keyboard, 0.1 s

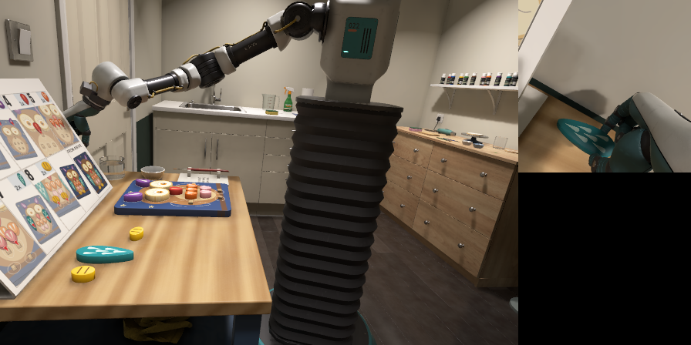R -497 227 836, 2 100 -2, -100 2 -6, 16, tips 15 24 124, 15 67 125, 6 44 68, -10 40 60, -21 40 54. Base. Camera 305, 3 28 96, 100 -9 0

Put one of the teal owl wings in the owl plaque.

> d6 r7 i4 q6 l2 x15 middle 0 0 -1
